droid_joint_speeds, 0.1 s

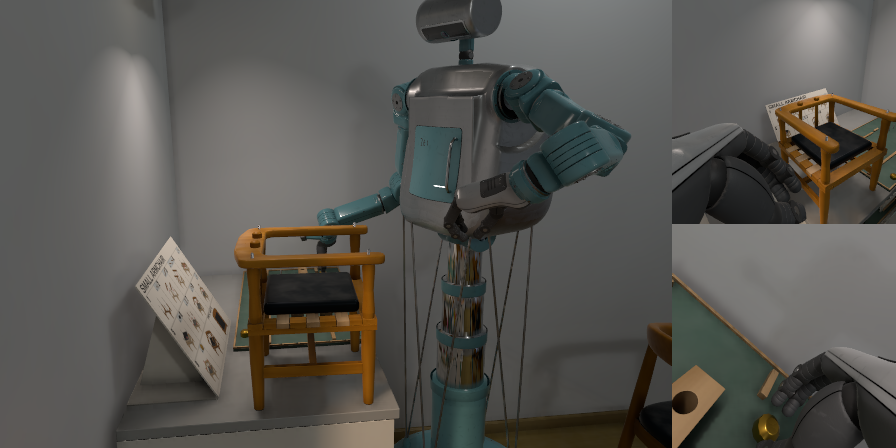R joints -13 15 21 79 -19 -74 100, 190 -544 796, 0 0 -100, -38 -93 0, 35, tips 15 22 124, 24 72 125, 7 72 125. L joints 46 64 -24 47 115 -100 -44, 404 493 1174, -29 -53 -80, -83 55 -6, 8, tips 15 -35 124, 24 -58 125, 6 -59 125. Torso joints 490. Base. Camera 996 1182 1387, -44 -87 -22, -89 45 -1

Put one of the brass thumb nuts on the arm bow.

[0.08, 0.00, -0.03, -0.21, -0.05, 0.13, 0.06, 0.63, 0.000, 0.000, 0.000, 0.000, 0.000, 0.000, 0.000, 0.000, 0.000, 0.00, 0.00, 0.00, -0.01, 0.00, 0.00, 0.00, 0.91, 0.000, 0.000, 0.000, 0.000, 0.000, 0.000, 0.000, 0.000, 0.000, 0.000, 0.000, 0.000, 0.00]
